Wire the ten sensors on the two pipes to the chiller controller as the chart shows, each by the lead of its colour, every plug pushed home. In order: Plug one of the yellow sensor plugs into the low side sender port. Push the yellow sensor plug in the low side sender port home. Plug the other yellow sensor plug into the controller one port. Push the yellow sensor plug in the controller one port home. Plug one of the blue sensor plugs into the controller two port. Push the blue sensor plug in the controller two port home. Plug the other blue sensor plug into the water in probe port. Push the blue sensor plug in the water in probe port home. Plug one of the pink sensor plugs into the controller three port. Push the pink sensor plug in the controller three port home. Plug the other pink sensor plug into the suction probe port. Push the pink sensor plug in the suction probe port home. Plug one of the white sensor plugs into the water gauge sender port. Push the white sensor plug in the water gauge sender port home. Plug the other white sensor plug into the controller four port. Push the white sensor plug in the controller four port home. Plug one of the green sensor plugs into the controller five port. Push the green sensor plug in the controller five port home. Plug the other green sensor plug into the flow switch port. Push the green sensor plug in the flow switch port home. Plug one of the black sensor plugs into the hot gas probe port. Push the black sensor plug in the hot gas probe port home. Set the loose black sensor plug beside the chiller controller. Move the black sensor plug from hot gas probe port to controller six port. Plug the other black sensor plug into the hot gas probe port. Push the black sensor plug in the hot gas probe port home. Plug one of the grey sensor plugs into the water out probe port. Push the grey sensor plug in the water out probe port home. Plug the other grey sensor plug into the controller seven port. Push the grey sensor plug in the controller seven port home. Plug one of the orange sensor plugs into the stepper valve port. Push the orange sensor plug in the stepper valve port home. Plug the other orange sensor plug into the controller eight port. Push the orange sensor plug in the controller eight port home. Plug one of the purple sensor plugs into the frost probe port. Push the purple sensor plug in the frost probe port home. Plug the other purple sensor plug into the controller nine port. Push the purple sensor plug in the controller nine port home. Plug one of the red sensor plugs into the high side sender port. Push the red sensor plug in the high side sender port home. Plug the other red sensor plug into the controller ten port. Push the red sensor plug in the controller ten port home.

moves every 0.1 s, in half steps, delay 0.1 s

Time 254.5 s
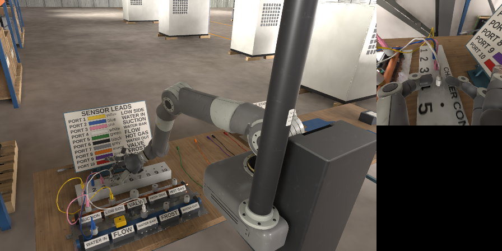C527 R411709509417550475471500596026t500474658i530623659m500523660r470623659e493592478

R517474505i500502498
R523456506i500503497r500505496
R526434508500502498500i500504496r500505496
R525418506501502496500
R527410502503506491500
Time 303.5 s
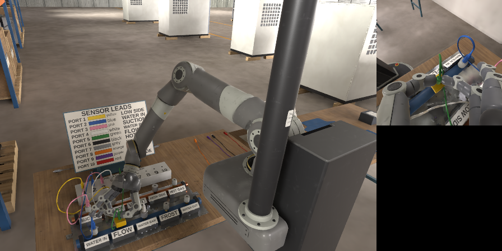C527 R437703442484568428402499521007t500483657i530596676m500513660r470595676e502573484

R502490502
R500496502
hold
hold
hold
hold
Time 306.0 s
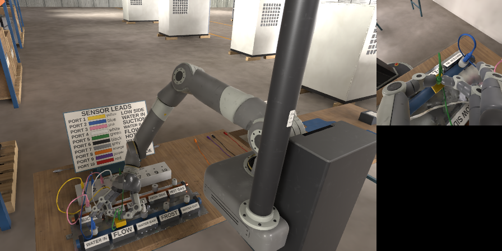C527 R437705442484568428402499521007t500483657i530595677m500513659r470595676e501575484

R500496500
R500496500
R500496500
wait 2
Rt500508496m500486493
Rt500500499m500499500
Rt500498500m500501500
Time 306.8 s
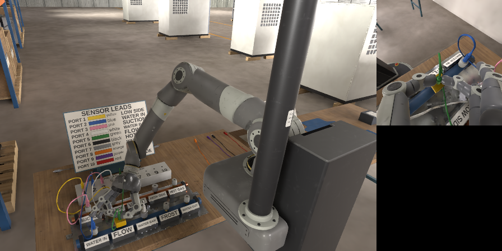C527 R437704442484568428402499521007t500483657i530595677m500513660r470595676e502575484

Rt500497499m500502499
R502498500t500497499m500503499
Rt500493500i500508496m500509499r500509496
Rt500485502i500517491m500518500r500517491
Ri500522486r500517490
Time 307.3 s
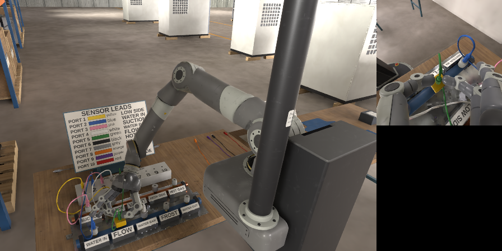C527 R437704442484568428402499521020t500477657i530599675m500520660r470599675e502574484

Ri500519486m500510500r500516489
Ri500511491r500514489
R500498502i500509493r500512491
R501494506t500499499
R505486515r500504497
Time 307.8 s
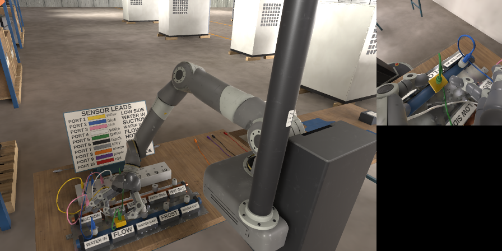C527 R437704442484568428402499521045t500465658i530621660m500533660r470621660e502574484

R506476525i500501499
R510464535502502498500
R512452545506500497500
R514446544509500492500
R515446540514500487500
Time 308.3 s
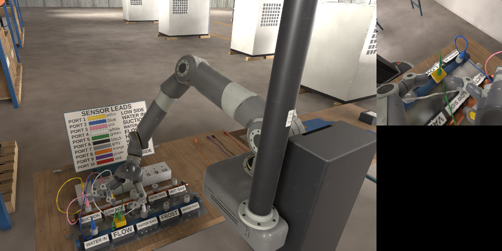C527 R439696451485570430402500521045t500465658i530624657m500533660r470625657e505566484

R516446532519498483500
R516448522523496480500
R516450513525496480500
R520450511527494477500
R523452506527494477500
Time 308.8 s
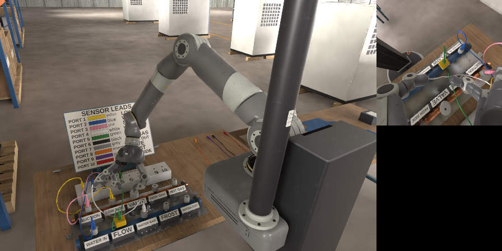C527 R445680459499585447403512522045t500465658i530625657m500533660r470625657e501542469

R527454504527494477500
R533458503527492477500
R537460502525492478500
R539464501521492480500
R541470501518492485500
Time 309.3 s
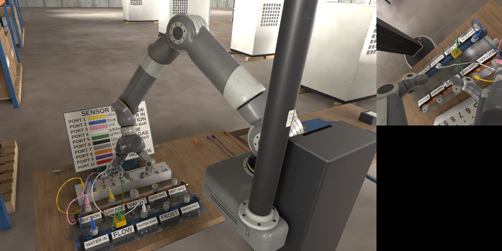C527 R453669461517593467406525521045t500465658i530625657m500533660r470625657e499531454

R536478500510494490500
R527486502505496493500
R514494502
R506500501
R502500500
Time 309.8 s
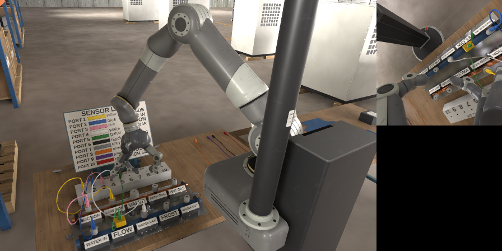C527 R461663462526594476407531520045t500465658i530625657m500533660r470625657e501524447

hold
hold
hold
R511504504502504500500t500507500m500495500
R524506510504508501500t500510500
R543510517506514501500t500506500
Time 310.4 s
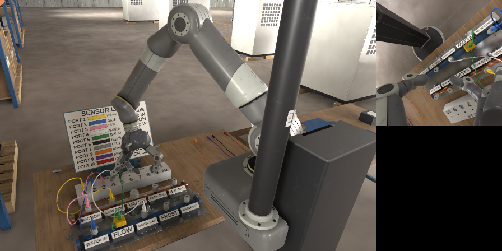C527 R463664462526594477408531522041t500467658i530625657m500531660r470625657e502523447

R559514522509520503500t500504500m500495500
R571518526511526502500t500502500m500495500
R580520529513532502500
R580522531514534500500t500498500m500499500
R578520531514534500500t500502498i500497502m500495498r500498501e516486499
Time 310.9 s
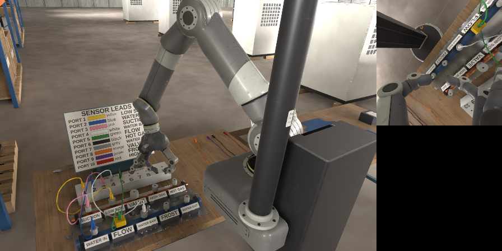C527 R479668468520596480414527544028t500473658i530625657m500524660r470625657e508519449

R578520529514532498500t500502500i500500499m500499500r500500499
R580520529515532495500t500502499i500499501m500496499r500499500
R578522529515534495500t500501501i500502498m500501501r500502499
R576522530513534496500
R578520529513534494500m500502501
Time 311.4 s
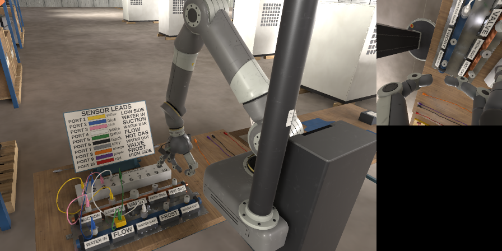C527 R501674477516598487434520572024t500474657i530624657m500521659r470624657e511517450

R578520529513532494500i500501500
R576522528513532492500
R574522530512534490500
R574520530510534490500
R574520528510532490500
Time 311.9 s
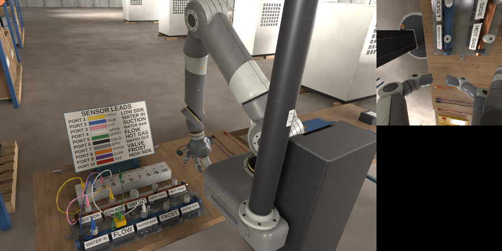C527 R523681486520598493463514592026t500474658i530625656m500523660r470625657e512521456

R574520530510532488500
R574520530510534488500
R572520530508534488500
R572522530508532488500
R572522530508532486500
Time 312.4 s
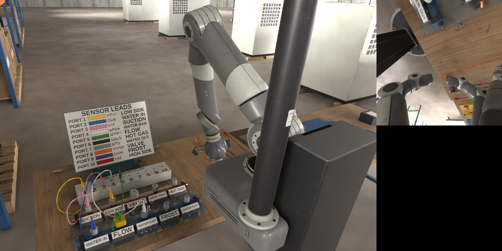C527 R544686494528596493497508600026t500474658i530624657m500523660r470625657e510528464

R572520528506534487500
R572520530504534487500
R572520530504534485500
R572520530504534485500
R570520531502534486500
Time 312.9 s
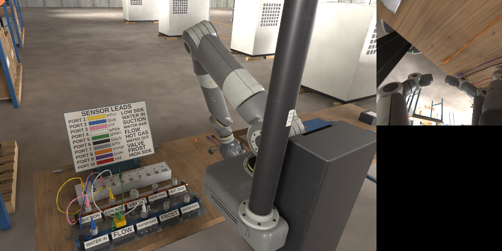C527 R566693503537592486534501594026t500474658i530624657m500523660r470625657e510544478

R572520528502532486500
R572520530502532486500
R570520531500534488500
R572522530498534488500
R572522530498534486500
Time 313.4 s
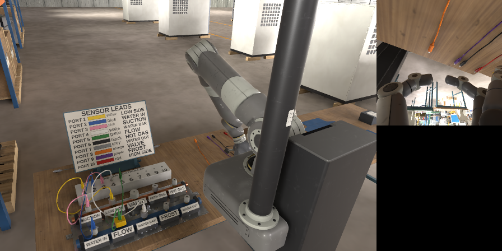C527 R584698511542587474560495580026t500474658i530624657m500523660r470625657e514558487

R572520530498534486500
R570520531496532489500
R570520529496530489500
R565518525496526490500
R557516523497520492500
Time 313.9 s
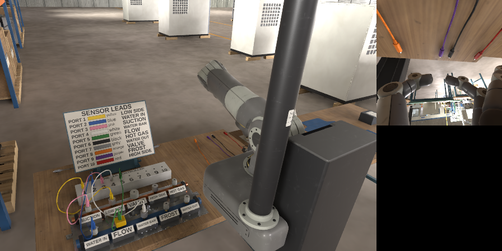C527 R604704519541580457582489557026t500474658i530624657m500523660r470625657e527578499

R539512516499512496500
R524506510500506498500
R511502504
hold
hold
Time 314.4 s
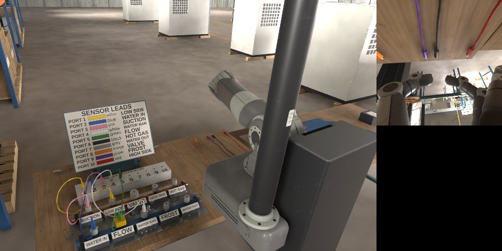C527 R614706522538578450587487547026t500474658i530624657m500523660r470625657e537587503

hold
hold
R503506495
R506516489
R512530478
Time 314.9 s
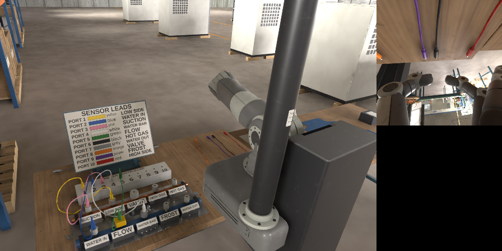C527 R615707522538578451587487547026t500474658i530624657m500523660r470625657e537587503

R517540471
R519550470502498500500
R516552475e506536501
R509546482e504536499
R501536494
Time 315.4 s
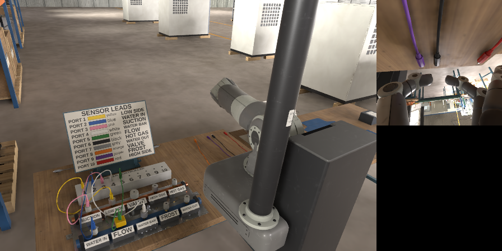C527 R619721514539578451587487548026t500474658i530624657m500523660r470625657e539597503

R497522505
R494512513
R489506518
R487504520
R488502522
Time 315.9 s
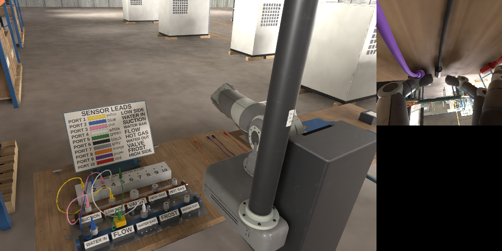C527 R617724518539578451587487548025t500474658i530624657m500523660r470625657e540601503

R489502520
R491502518
R492504514
R493504509
R497504505
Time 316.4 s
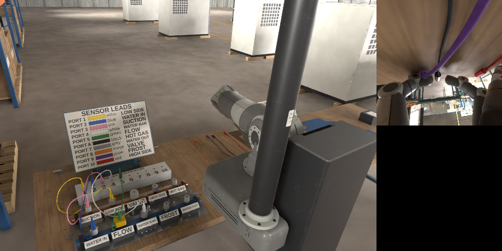C527 R615725522539578452587487548025t500475658i530624657m500523660r470625657e540602503

R498504502
R498504502
hold
hold
hold
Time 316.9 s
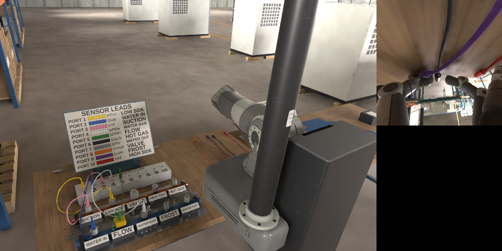C527 R615725522539578451587487548025t500475657i530624657m500523660r470625657e540602503

Rt500504500m500495500
hold
Rm500495500
Rt500503501m500495500
Rt500503501m500495500
Rm500495500
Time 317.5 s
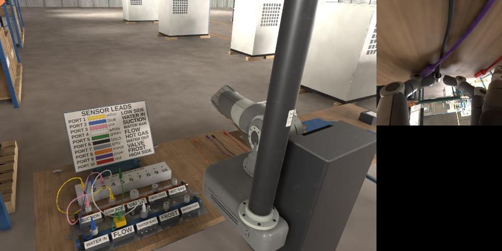C527 R614725523539579452587487548016t500479657i530624657m500518660r470625657e540602503

Rt500503500m500495500
Rt500504500m500495500
Rt500504500m500495500
Rt500502499m500496498
Rt500507495i500497503m500486491r500496503
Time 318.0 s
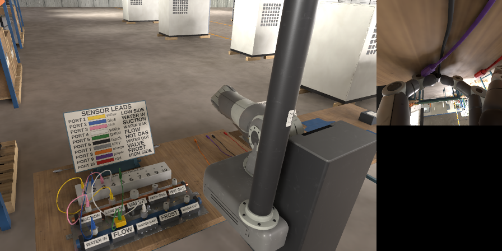C527 R614725523539579452587487548007t500482658i530624657m500512661r470625657e540602503

Rt500513492i500493506m500478484r500493506
Rt500515490i500490508m500475482r500493506
Rt500517491i500492507m500474482r500492506
Ri500492506r500492506
R500500498t500517490i500492506r500492506
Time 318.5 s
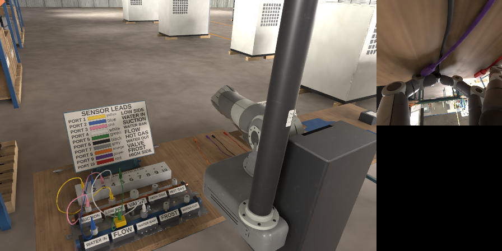C527 R614725523539579452587487548006t500482658i530617663m500511660r470615665e540602503

R500496498t500517490i500492506m500473481r500492505
R500492498r500492505
R500486498m500472481r500493504
R500480498t500518489r500493504
R500474498t500515491i500498501m500476484r500493504
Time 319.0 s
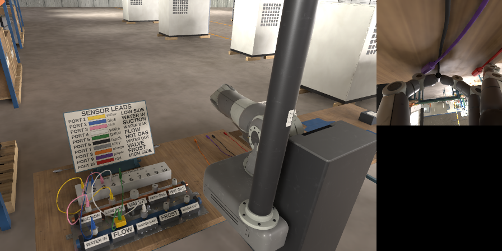C527 R614722523539579452587486548006t500482658i530609670m500511661r470604672e539599503

R500468500t500512493i500496502m500481488r500492504
R502470500t500509495i500498501m500485491
R502480500i500497502
R500490500i500496502r500498501
Ri500497502
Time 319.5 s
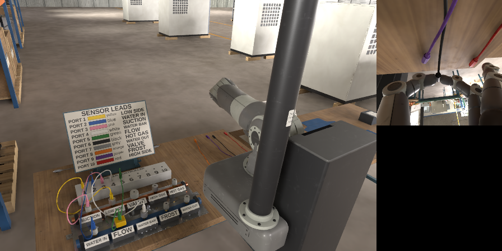C527 R615716522539579452587487548006t500482658i530606672m500511661r470596676e538595503

R500498500
Ri500499500
Ri500501499
hold
R496494499i500498501r500500499
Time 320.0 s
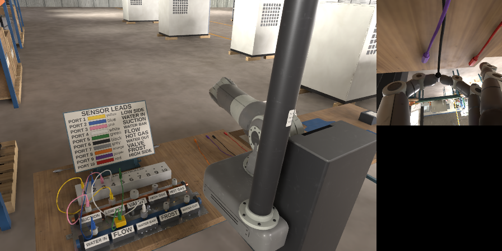C527 R614715523539578452587487548006t500482658i530602673m500511661r470595677e538594503

R489486498500498500500
R479472497500492500500
R469454495500486502500
R457440495501478504500
R448432493501472504500t500510494i500498500m500484490
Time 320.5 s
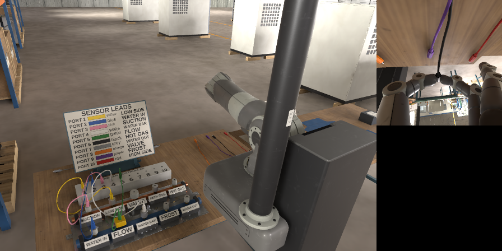C527 R609707522542579455583487555006t500482658i530600674m500511661r470595676e528582500

R442430492501468504500t500512493m500482488
R437430490503466506500t500510494i500497501m500484490r500499501
R433436489503466508500t500512493i500496502m500482488
R427444488502468510500t500513492m500479486
R421452487504468511500t500515491i500498501m500477484
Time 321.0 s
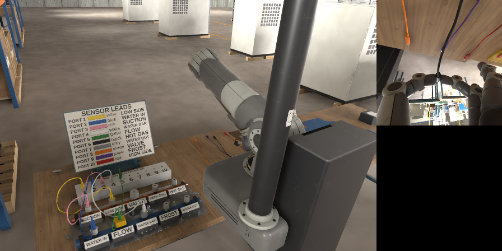C527 R594690520548583471564489576006t500482658i530596675m500511661r470595676e514562489

R417460488504468513500t500517490m500475482
R414468486505472515500t500518489m500472480
R413476488505474519500r500501500
R413482488506474523500
R415486488506478525500
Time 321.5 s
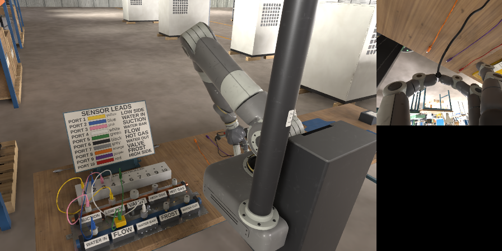C527 R567679517540591491538492592006t500483659i530594677m500511661r470595677e510535471

R417490488505480528500
R421494489505482530500
R425496490506484534500
R427496490504486536500
R432496491504490536500
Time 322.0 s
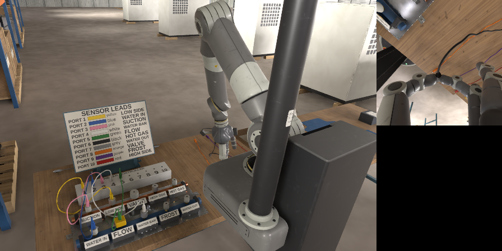C527 R546678514517599502522494597006t500483659i530594677m500511661r470595677e521523467

R434498493504492536500e590476517
R436500493502492536500e591486523
R442502492502492536500e598496528
R448500495502494536500e603504531
R451500496502496536500e607514532
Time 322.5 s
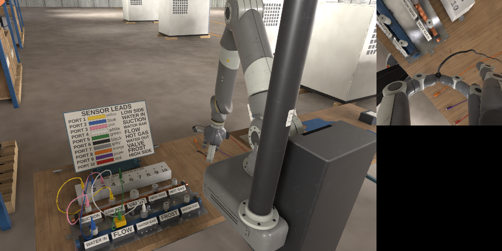C527 R527677511485599505514497599006t500483659i530594677m500511662r470595677e544517471

R451504496502498534500e612526536
R451506496502498534500e616538539
R451506496502498536500e620550540
R451508496502498538500e624568540
R449512497503498540500e632590538
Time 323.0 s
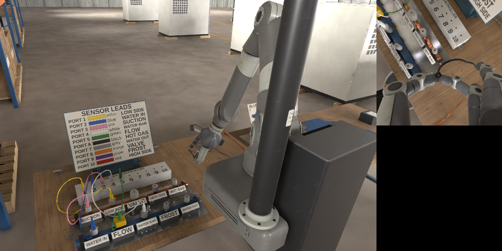C527 R512678509456590506511498599006t500483659i530594677m500511662r470595677e570525480

R449516499501500540500e636612536
R451522500501500540500e623626532
R453530500502500538500e594630527
R453536500502500534500e567628523
R457538499500502526500e542610519
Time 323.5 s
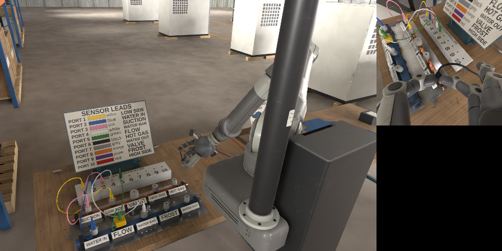C527 R498683508428569506508500600006t500483659i530594677m500511661r470595677e600553490

R465538500501502518500e521590517
R478530500e510558510
R488518500e509536503
R494506499t500517489m500473481e506516499
Rt500514491i500498501m500478485r500498500e500504500
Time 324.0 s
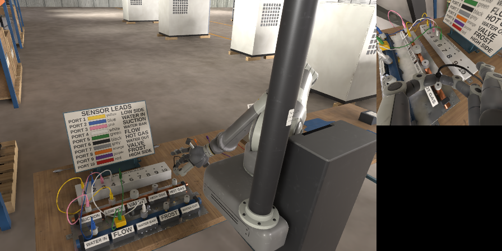C527 R489692508419559506508501600006t500483659i530594677m500511661r470595677e605573494

Rt500511493i500495502m500483489r500497501
Rt500509495i500497501m500485491
Ri500499500
Ri500502499r500501500
hold
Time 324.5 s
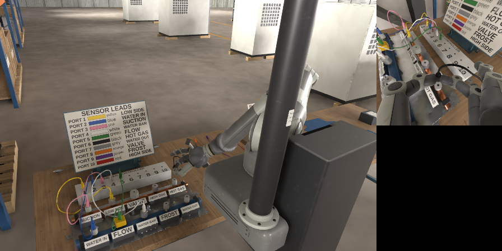C527 R489692508419559507509501600006t500482659i530591678m500511662r470592677e605574494

hold
R500506500500500502500
R502514502i500502499r500501499
R502522502500500502500
R502528502500500502500
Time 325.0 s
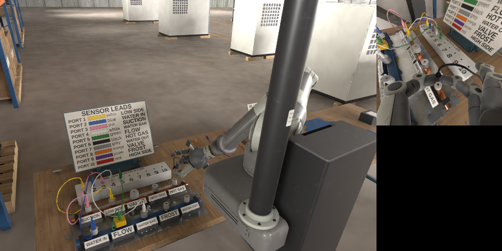C527 R489694508419558507509500600006t500482659i530593677m500511662r470594677e605575494

R500530500500500502500
R500528500
R502522500
R502518500
R500514502
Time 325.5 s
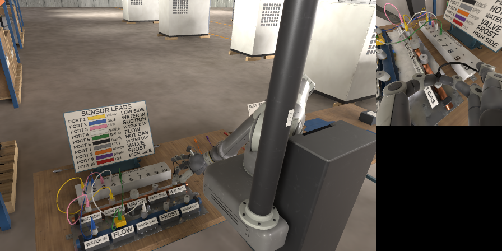C527 R489701508418557507509501600006t500482659i530594676m500511662r470595676e605583495

R500512500
R500512500t500511494m500482489
R502514500t500513492m500480487
R502512500t500515491m500477485
R502510500t500516490m500475483
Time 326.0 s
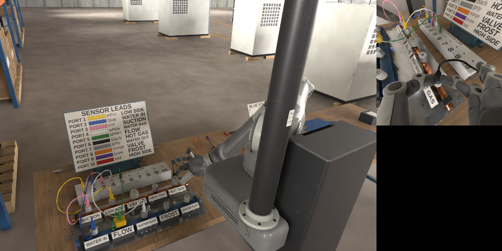C527 R489703508418557507509500600006t500482659i530594676m500511661r470595676e605585495

Rt500518489m500473481
Rt500519488m500472479
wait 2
Rt500517490i500503499m500474482r500503499
Rt500509494i500514493m500487490r500514492
Rt500499498i500519489m500502497r500524486
Rt500496500i500521487m500508499r500522486
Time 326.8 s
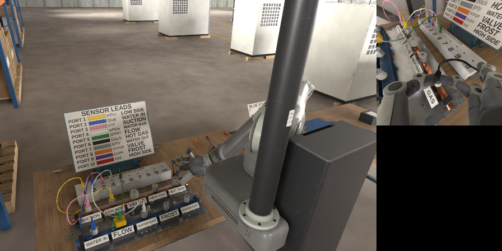C527 R489704508418557507509500600006t500482659i530598675m500511661r470598675e605585495

Rt500495500i500518487m500509500r500516489
Rt500496500i500512490r500507494
Ri500507494m500503500
R500500500r500505496
R498498500m500499500r500504496
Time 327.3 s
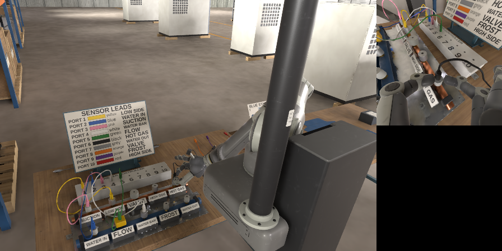C527 R489705508418557507509500600019t500478658i530624657m500520660r470621660e605586495

R492496499r500503497
R487494498
R487494498
R492494499
hold
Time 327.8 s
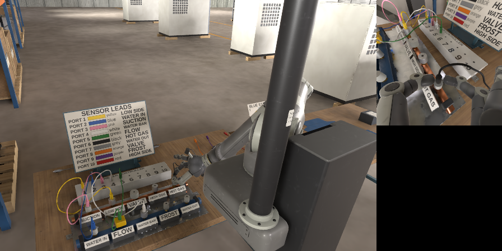C527 R487703508418557507509501600018t500478658i530625657m500519660r470625657e604586496

hold
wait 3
Rt500505500m500495500
hold
Rm500495500
Rt500499500m500498500
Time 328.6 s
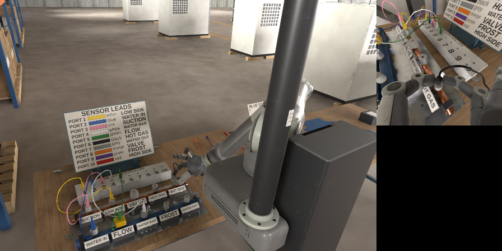C527 R487703508418557507509500600011t500481658i530625657m500516661r470625657e604586496

Rt500504497i500497503m500490494r500497503
Rt500510493i500493506m500481488r500493506
Rt500516490i500493506m500475483
Ri500492506m500477485r500492506
R500502498t500515492i500492506m500476485r500492506
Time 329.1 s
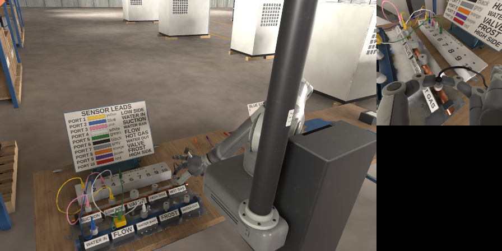C527 R487703508418557507509500600007t500483656i530619662m500513659r470619662e604586496

R500504498i500492506r500492506
R500510500i500492505r500492505
R500516500500500500500i500492505r500492505
R502520500i500492505r500492505
R502522500i500492505r500492505
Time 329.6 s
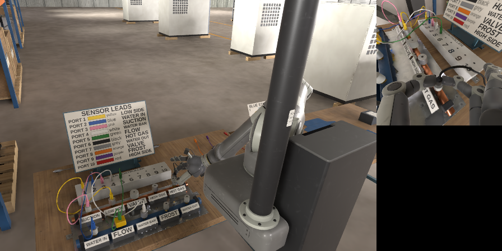C527 R487705508418557507509500600007t500483655i530606671m500513658r470606671e604588496

Ri500492504r500492504
R502514500
hold
Ri500496501r500496501
hold
R502510500
R502504500
